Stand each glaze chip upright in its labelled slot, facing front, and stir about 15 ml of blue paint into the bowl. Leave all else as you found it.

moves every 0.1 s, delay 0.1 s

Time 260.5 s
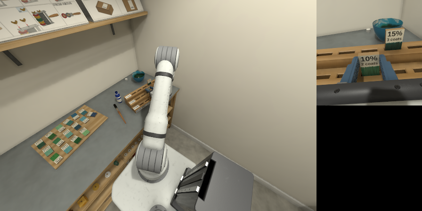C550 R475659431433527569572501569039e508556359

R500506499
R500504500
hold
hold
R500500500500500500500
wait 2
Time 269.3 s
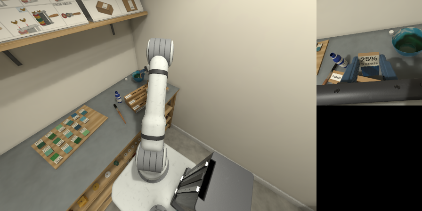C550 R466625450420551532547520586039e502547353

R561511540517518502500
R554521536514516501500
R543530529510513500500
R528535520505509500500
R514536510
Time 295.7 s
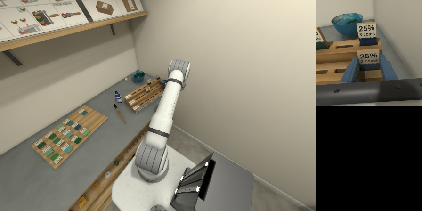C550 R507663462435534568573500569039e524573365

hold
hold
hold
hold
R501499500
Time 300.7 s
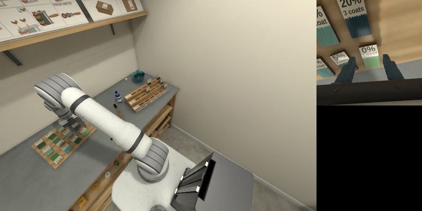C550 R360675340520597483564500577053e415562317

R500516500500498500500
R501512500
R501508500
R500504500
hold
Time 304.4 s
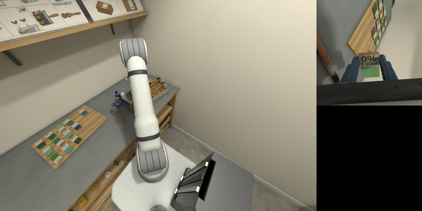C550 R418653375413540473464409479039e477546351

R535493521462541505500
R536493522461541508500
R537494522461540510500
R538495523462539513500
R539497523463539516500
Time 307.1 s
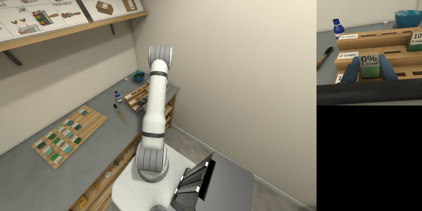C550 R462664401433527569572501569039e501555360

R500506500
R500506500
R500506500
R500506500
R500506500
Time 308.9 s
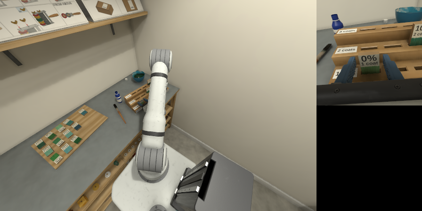C550 R462668401433526570572501569053e501560363

R506494493
R509487489
R507479488503498498500
R498470491509493496500
R484466492516486492500
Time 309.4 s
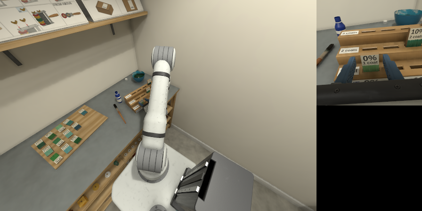C550 R465663397433526569572499570053e504555359

R467466489526476488500
R455471484534468485500
R451479482538464485500
R451486482540463487500
R451491482541463489500
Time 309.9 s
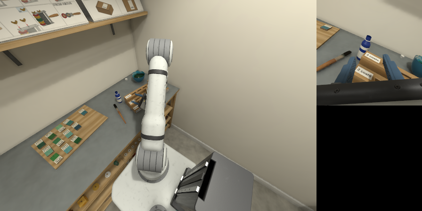C550 R448648391412515545532450581053e499547353

R452495482542463492500
R453497482543462495500
R455500483543462498500
R457501484542463501500
R457502484541463504500
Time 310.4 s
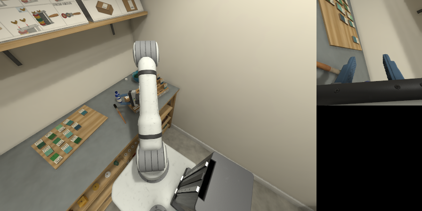C550 R424645382401514490484405526053e485550356

R458503484541462506500
R458504484540461508500
R459504485539461510500
R459505485537461512500
R460506485536460513500
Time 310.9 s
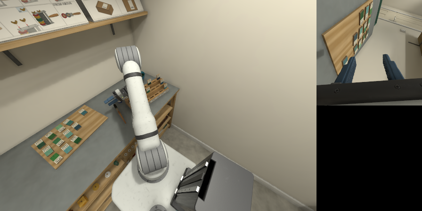C550 R403647374423529443505414450053e466555356

R459508484534458514500
R459508484533457516500
R458509484530456517500
R458509485528455517500
R458511484527454516500
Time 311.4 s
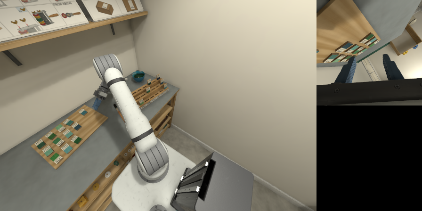C550 R382651367465555424570461439053e444562350

R457513484525453516500
R456514483523452515500
R455517483521451514500
R454519482519450513500
R454523482518448511500
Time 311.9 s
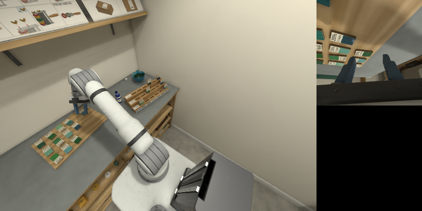C550 R360658359506582442600500509053e422573338

R457526484516452508500
R466529487512463505500
R478527492507476503500
R490520497504488501500
R497511499
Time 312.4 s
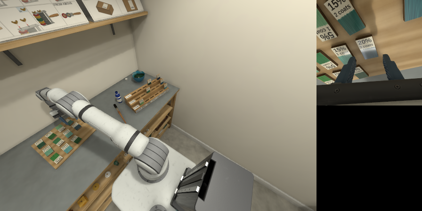C550 R341671352526594476567501574053e405591325

R500505500
R500501500500500501500
hold
hold
hold
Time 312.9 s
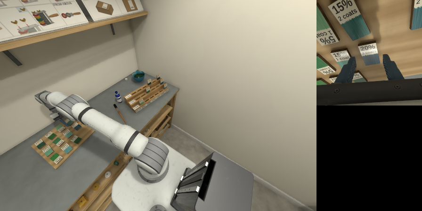C550 R339674351526594478564500577053e404594324

R500506501500498500500
R500512501500496500500
R500516500500496499500
R500516500
R500513500500499500500
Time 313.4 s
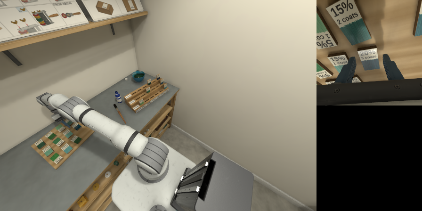C550 R339678352528594479561500580053e403597324

R500508500
hold
R500501499
hold
hold
R500500500500500500460
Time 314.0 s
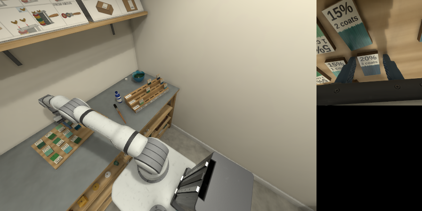C550 R339682351527594480560500580053e403600324

R500500500500500500460
R500500500500500500460
R500499500500500500460
R500499500500500500460
R500499500500500500490
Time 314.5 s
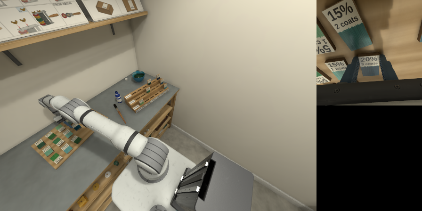C550 R339682352527594480560500580039e403600324

R500499500500500500490
R501496500500500500490
R501490500
R502476501500502501500
R505463504500506501500
R515449511499516501500
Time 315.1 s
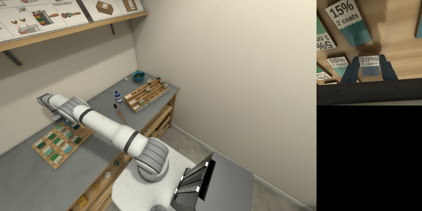C550 R340677352527594479561500579039e404596324

R525443518498527501500
R535442526496538500500
R541447530495545499500
R545455533493551497500
R547460535491553496500
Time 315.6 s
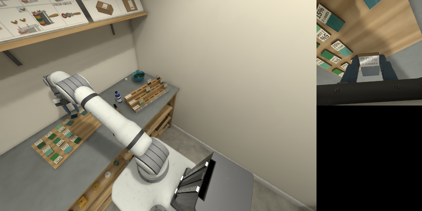C550 R353651361511593465592503539039e419569331

R548466535489554495500
R547470534487553494500
R547474533486553494500
R546476534484552494500
R546478534482552494500
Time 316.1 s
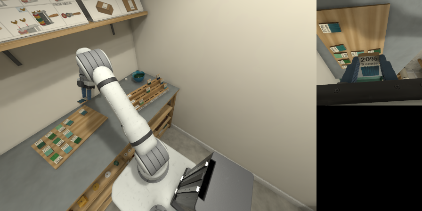C550 R377634379478585452585492447039e444550339

R546480534481551494500
R546482534479550495500
R546483533478550496500
R546485534476549498500
R546486534474549499500
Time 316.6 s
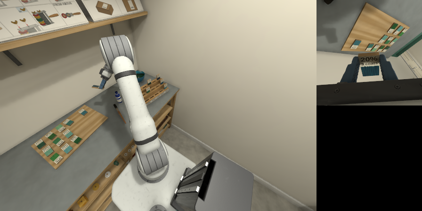C550 R400624396443573461511460409039e466541342

R547488534472548500500
R547490534471547502500
R547491534471546504500
R547492535470545506500
R548493535468544509500
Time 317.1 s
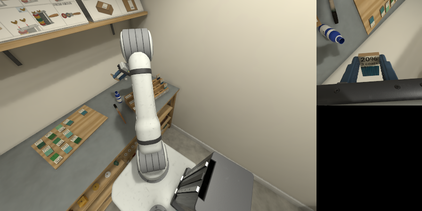C550 R424618414419558489450423459039e483536341

R549495536467543511500
R549498536467542513500
R549500537467541516500
R550502537467540519500
R551504537467539521500
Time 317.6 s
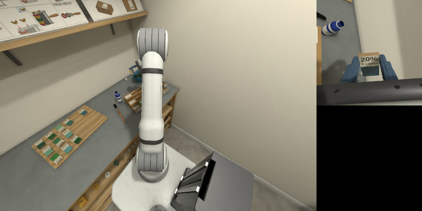C550 R449616432414544524469416544039e495537342

R551508537467538523500
R551513538468537525500
R550522538468535527500
R548530536470533528500
R539540529474527524500
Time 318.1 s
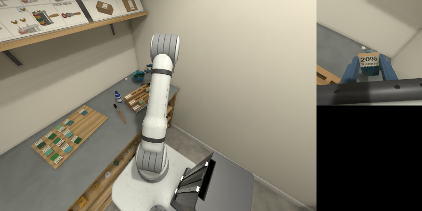C550 R475621451425534557542459581039e505543348

R528546521480520518500
R515545512487511511500
R506537505494505505500
R501523501498501501500
R499513500
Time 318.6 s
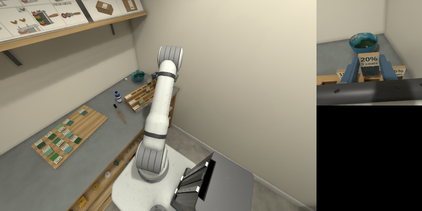C550 R488642460435533568572500569039e511556358

hold
R499501500500500500500
hold
R500500499
hold
R500502500
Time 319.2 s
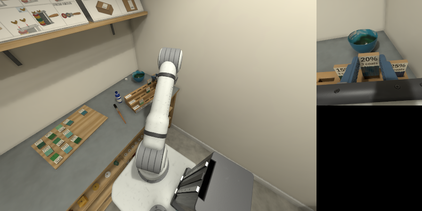C550 R488646461435534568572500569039e511557360

R500504501
R500506501
R500506501
R500505500
R500504500
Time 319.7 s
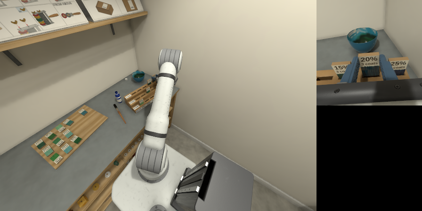C550 R488648461435534568572500569039e511559361

R500505500
R500505500
R500506500
R500505500
R500506500
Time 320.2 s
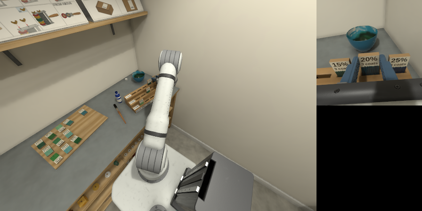C550 R488651461435534568572500569039e512561362

R500505500
R500505500
R500504500
R500503500
hold
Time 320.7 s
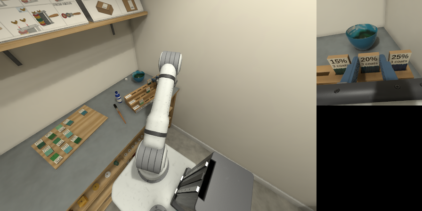C550 R488653461435533568572500569039e512562363

hold
R500500500500500500500
hold
hold
hold
R500500500500500500512
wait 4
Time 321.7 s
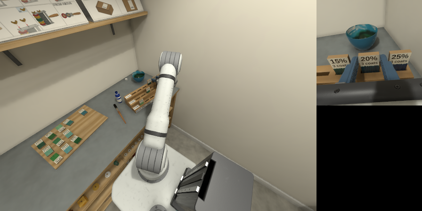C550 R488653461435533568572500569047e512562363

hold
R501499499
R503498497
R506494493499500500500
R509488490
R505483487500499498500
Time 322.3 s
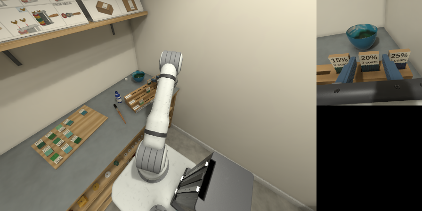C550 R489652460435533568572500569051e513561362

R493482485501495496500
R475483481501490492500
R456487472501483488500
R444491463501478484500
R438496459502475483500
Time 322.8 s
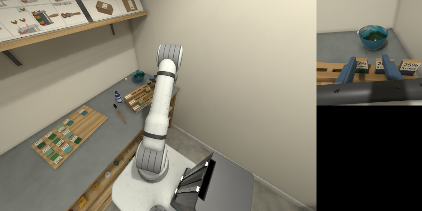C550 R482644450430540559562492578051e509551355

R437500459503474482500
R437503459504472482500
R437504458505471482500
R438505458506470483500
R438506459507469484500
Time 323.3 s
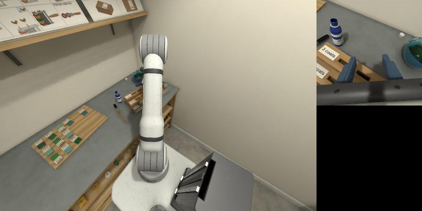C550 R450644429425560528515474595051e493542348

R438507459508468484500
R438507459510468484500
R438507458512467485500
R438508458512467487500
R438509459513466487500
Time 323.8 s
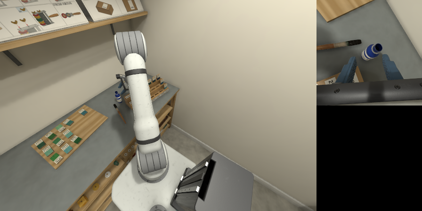C550 R418647408438578500454463581051e474539342

R438510459514466488500
R438511458515466489500
R439511458515466491500
R439511459516466492500
R439511459517466493500
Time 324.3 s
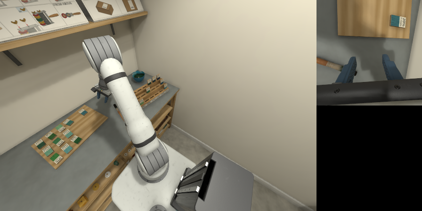C550 R387653387459591491411463529051e453541334

R439513459517467494500
R439513459517467495500
R439514459517468496500
R439514459518468497500
R439515459518469498500
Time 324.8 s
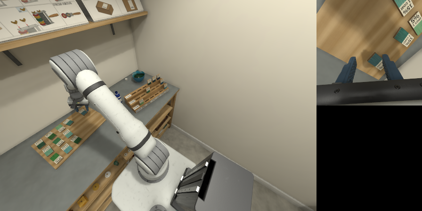C550 R355659367473596499410475464051e432548323

R440516460517470499500
R442518461517472500500
R449519465515475500500
R463517474511482500500
R478514486506490500500
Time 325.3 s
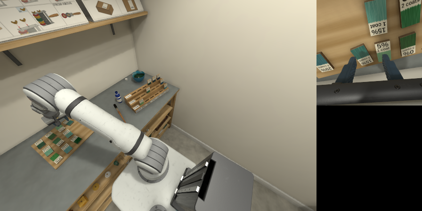C550 R326668347472595515441495419051e414561310

R490510495502496501500
R497507498501498501500
hold
hold
hold
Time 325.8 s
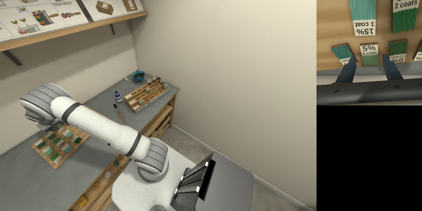C550 R319673343470594517450500413051e409566308

hold
R499506501
R498513501500501500500
R498518501
R499517500
R500514500
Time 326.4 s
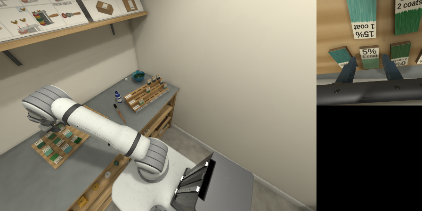C550 R319677343471594518449500414051e408569308

R500509500
R500504500
hold
hold
hold
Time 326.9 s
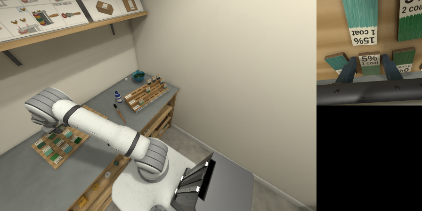C550 R319682343471594518449500414051e407571309

R500500500500500500460
R500500500500500500460
R500500500500500500460
hold
R500499500500500500460
R500499500500500500490
R500497500500500500490
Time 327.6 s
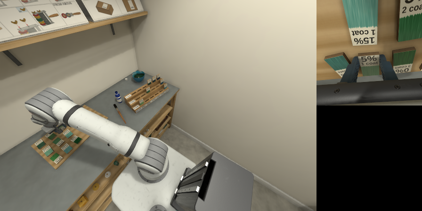C550 R319682343471594518449500414039e406571309

R501494500500500500490
R502484500
R503470501499501502500
R510455505497505503500
R522444510494509504500
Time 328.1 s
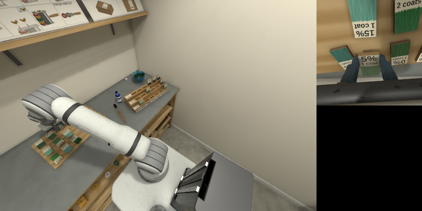C550 R320673343469594517448499415039e409567308

R534442515490514504500
R544446520486518504500
R551454523483522503500
R556460525481524503500
R559465526479526504500
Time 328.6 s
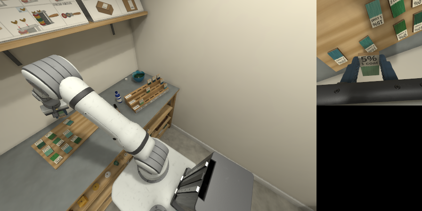C550 R340647352466594507426478436039e428545311

R562469528478527505500
R563474529477529506500
R564478529476530508500
R565481529476531509500
R566483530476532510500
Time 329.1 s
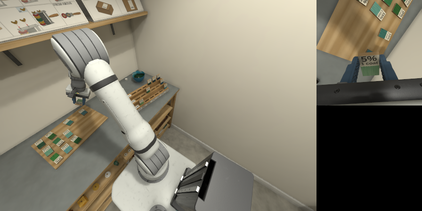C550 R371633366454588490412453493039e451532317

R566486530476533512500
R566489530477534514500
R566492530478535515500
R567495530479536516500
R567498530480537518500
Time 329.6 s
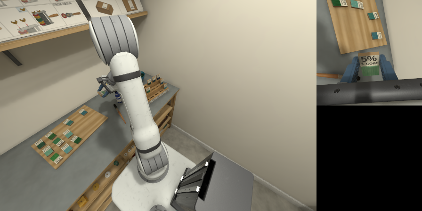C550 R405627381428569493442446561039e473526321

R567501530481537519500
R566504530482537519500
R566507530484537519500
R565512530486537519500
R564517529488536518500
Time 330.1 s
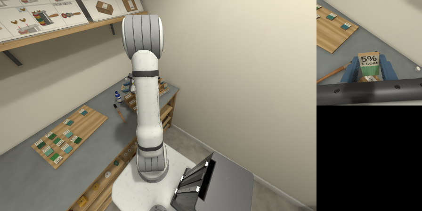C550 R439628397415544528512464593039e489526326

R562525528489534517500
R559533527489532515500
R551542523489528512500
R538550518489521509500
R523551511491513506500
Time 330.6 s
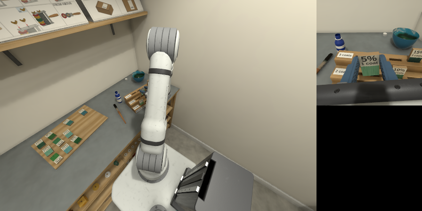C550 R469644410431532565566492575039e502535340

R510544506494506503500
R503531501
R499518499
R499509500
R499503500499500500500
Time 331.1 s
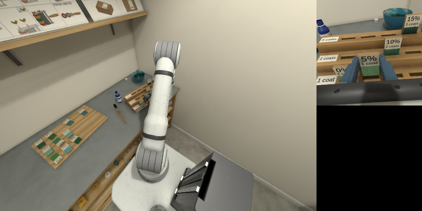C550 R473661412435534568572500569039e507549354

hold
hold
R500500500
R500501500
R500503500
R500505500
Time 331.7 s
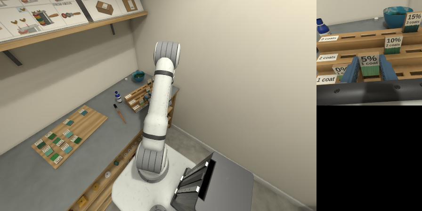C550 R473661412435535568572500569039e507550354

R500506500
R500507500
R500506500
R500506500
R500506499
